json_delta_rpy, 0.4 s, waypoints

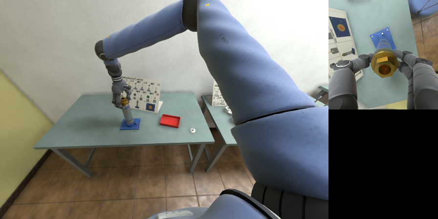R 810 74 224, 0 0 -100, -77 64 0, 48, tips 0 -35 176, 15 36 177, -15 36 178. Base. Head -16 41. Camera 139 -26 708, 72 -21 -66, -28 -96 0

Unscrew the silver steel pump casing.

{"arm": {"position": {"x": -1.3, "y": 1.9, "z": 0.9}, "rotation": {"roll": -0.1, "pitch": 0.3, "yaw": 47.2}, "grip": 0.22, "thumb": {"thumb_x": 0.0, "thumb_y": 33.0, "thumb_z": -12.8}, "index": {"index_x": 0.0, "index_y": -27.4, "index_z": -8.0}, "middle": {"middle_x": 0.0, "middle_y": -26.6, "middle_z": -7.9}}, "head": {"pan": 0.2, "tilt": 0.0}}
